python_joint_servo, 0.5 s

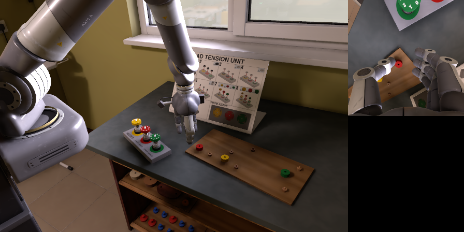R joints 40 46 35 117 -59 38 -32, 522 -75 839, 0 1 -100, 60 80 1, 46, tips 0 -40 176, 30 30 178, 0 29 178, -30 30 178. Torso joints 801. Camera -31 -678 1406, 54 66 -51, 74 -67 -9
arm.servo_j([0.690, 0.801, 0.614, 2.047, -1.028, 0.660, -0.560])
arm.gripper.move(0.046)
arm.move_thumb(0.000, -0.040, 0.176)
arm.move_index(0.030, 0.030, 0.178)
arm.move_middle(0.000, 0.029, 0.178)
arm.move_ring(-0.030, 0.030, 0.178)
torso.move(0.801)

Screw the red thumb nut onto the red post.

arm.servo_j([0.752, 0.892, 0.618, 1.963, -1.107, 0.699, -0.878])
arm.gripper.move(0.037)
arm.move_thumb(0.000, -0.032, 0.176)
arm.move_index(0.030, 0.028, 0.178)
arm.move_middle(0.000, 0.027, 0.178)
arm.move_ring(-0.030, 0.027, 0.178)
